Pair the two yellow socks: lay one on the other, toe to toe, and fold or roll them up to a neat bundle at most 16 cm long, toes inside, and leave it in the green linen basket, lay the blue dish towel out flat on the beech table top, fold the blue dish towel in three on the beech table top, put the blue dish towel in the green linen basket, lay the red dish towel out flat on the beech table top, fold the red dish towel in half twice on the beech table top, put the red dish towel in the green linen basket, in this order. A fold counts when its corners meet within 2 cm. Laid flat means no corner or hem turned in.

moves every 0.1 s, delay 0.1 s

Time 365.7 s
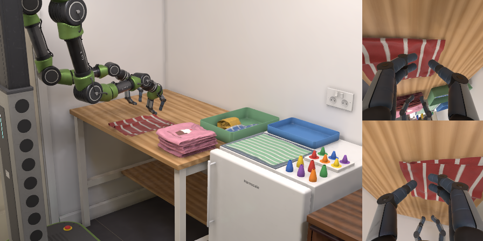C519 R461713896506595531421523443022t500480646i512519647m488519647e389663804 L429714939531595498576477561022t500520645i512481647m488481646e325664887

R458493451496499504500 L442493472496501504500
R458500451497499504500 L441500472497501504500
R461506453497500504500 L445506474497500504500
R472507466 L460506482
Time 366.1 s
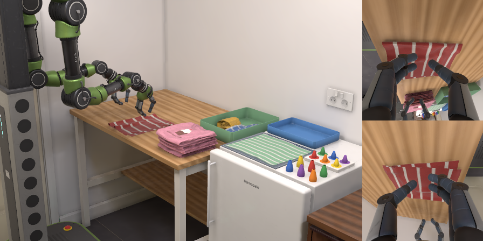C519 R449713882502596528421519442022t500480646i512519647m488519647e378665790 L412713931527596495577481561022t500520645i512481647m488481646e310665878

L478504490
hold
hold
hold
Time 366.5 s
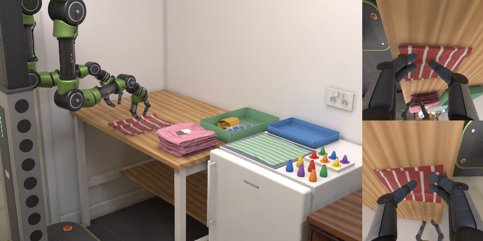C519 R446715878501596527420517442022t500480646i512519647m488519647e375665787 L407714928526596494577483561022t500520645i512481647m488481646e306664875

hold
hold
hold
R498499499 L498500499
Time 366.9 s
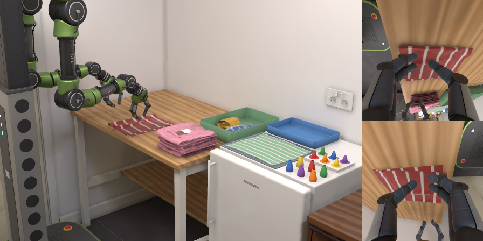C519 R445714878501596527420517442022t500480646i512519647m488519647e375665787 L407714928526596494577483561022t500520645i512481647m488481646e306664875

L499500499
hold
R499499499
hold
hold
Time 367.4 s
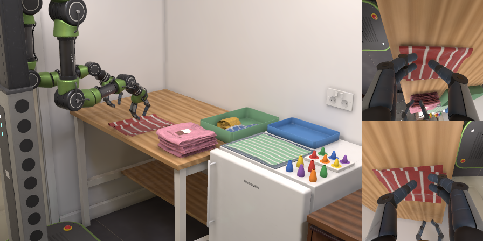C519 R445714878501596527420517442022t500480646i512519647m488519647e375665786 L407714928526596494577483561022t500520645i512481647m488481646e306664875

R500499497502513505500t500492500i500508500m500508500 L496499501495488500500t500508500i500491500m500491500
R501499494503526511500t500488500i500512500m500512500 L494499502489475499500t500512500i500488500m500488500
R502499492505537516500 L493499504485465499500
R502499491505541517500 L492499504483461499500
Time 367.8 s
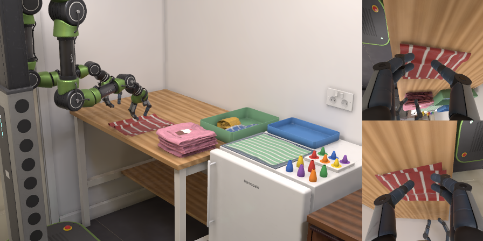C519 R445714876498596529408510461041t500470646i512528647m488528647e375665787 L406715929528596490563490577041t500530646i512472647m488472646e305664875

R502499491505543517500 L492498504482460500500
R501499492505543517500 L492498503482459500500
R500500493505543518500 L493499502482459500500
R499500493505543517500 L493500501483459499500
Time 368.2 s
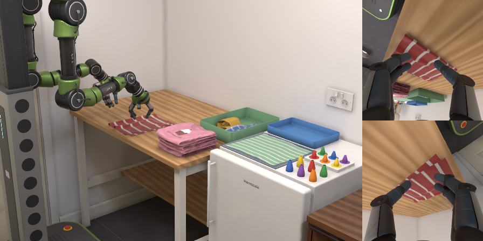C519 R446714874495593537401491507046t500468646i512531647m488531647e376665788 L403714930534593485523508597046t500532646i512469647m488469646e307664876

R498501494506543516500 L493500500484458498500
R496502495507544514500 L493500498486457497500
R495503496507544512500 L493501496487456496500
R493503497507544511500 L493502495487455496500
